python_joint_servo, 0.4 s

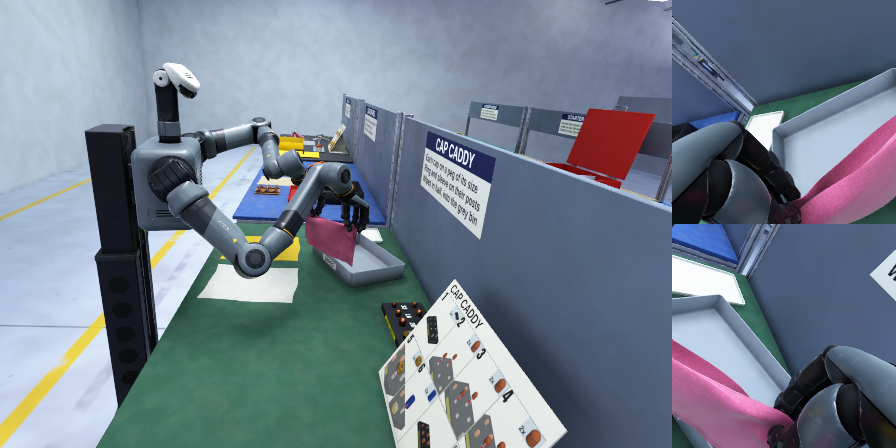R joints 37 24 -15 108 37 -95 9, 614 -128 218, 0 0 -100, 87 50 0, 1, tips 18 40 122, 24 57 124, 6 58 124, -13 53 121. L joints 94 52 -88 125 64 -94 124, 521 42 216, -1 -1 -100, -87 -50 1, 0, tips 18 -38 122, 24 -54 125, 6 -54 123, -14 -43 57. Torso joints 667. Base. Camera 229 -1318 665, 25 91 -33, 97 -25 6
right.servo_j([0.644, 0.418, -0.262, 1.889, 0.640, -1.655, 0.150])
right.gripper.move(0.001)
right.move_thumb(0.018, 0.040, 0.122)
right.move_index(0.024, 0.057, 0.124)
right.move_middle(0.006, 0.058, 0.124)
right.move_ring(-0.013, 0.053, 0.121)
left.servo_j([1.647, 0.901, -1.543, 2.180, 1.122, -1.639, 2.166])
left.gripper.move(0.000)
left.move_thumb(0.018, -0.038, 0.122)
left.move_index(0.024, -0.054, 0.125)
left.move_middle(0.006, -0.054, 0.123)
left.move_ring(-0.014, -0.043, 0.057)
torso.move(0.667)
base.move(0.000, 0.000, 0.000)

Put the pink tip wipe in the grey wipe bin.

right.servo_j([0.640, 0.421, -0.256, 1.895, 0.643, -1.656, 0.148])
right.gripper.move(0.000)
right.move_thumb(0.019, 0.053, 0.116)
right.move_index(0.023, 0.046, 0.120)
right.move_middle(0.006, 0.054, 0.122)
right.move_ring(-0.013, 0.052, 0.121)
left.servo_j([1.649, 0.894, -1.542, 2.178, 1.124, -1.644, 2.170])
left.move_thumb(0.019, -0.054, 0.116)
left.move_index(0.023, -0.042, 0.120)
left.move_middle(0.006, -0.048, 0.120)
left.move_ring(-0.013, -0.042, 0.057)
base.move(0.009, 0.000, 0.106)
